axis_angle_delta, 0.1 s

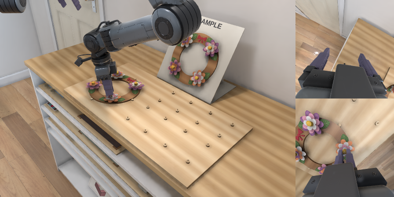R 130 -135 58, 7 -11 -99, -84 -54 0, 13. L 508 380 222, 45 0 -89, 0 -100 0, 94. Base. Camera -539 -684 612, 72 40 -57, 49 -87 0

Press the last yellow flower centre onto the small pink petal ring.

right position: 0.0 -0.1 -0.2; gripper: 0.3
left position: 0.0 0.0 0.0
base: 0.0 0.0 0.0
